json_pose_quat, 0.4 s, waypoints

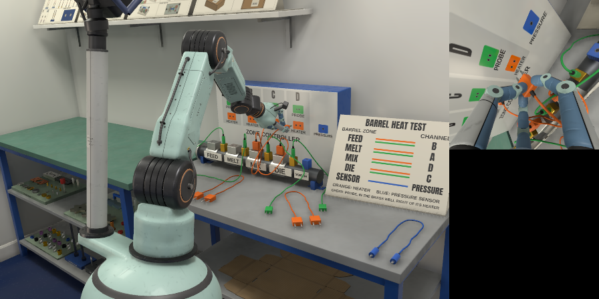R 679 155 1012, 84 -8 -53, -53 6 -85, 15, tips 0 -2 143, 21 10 145, -19 9 145. Base. Camera -674 -780 1443, 70 64 -30, 66 -75 -7
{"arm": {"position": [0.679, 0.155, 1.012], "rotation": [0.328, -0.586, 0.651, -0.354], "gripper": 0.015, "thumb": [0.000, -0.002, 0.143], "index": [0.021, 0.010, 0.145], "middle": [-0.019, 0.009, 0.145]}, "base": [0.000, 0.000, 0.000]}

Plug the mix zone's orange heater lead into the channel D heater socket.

{"arm": {"position": [0.723, 0.153, 1.000], "rotation": [0.336, -0.600, 0.624, -0.370], "gripper": 0.000, "thumb": [0.000, 0.010, 0.136], "index": [-0.012, -0.004, 0.124], "middle": [0.015, -0.004, 0.122]}}
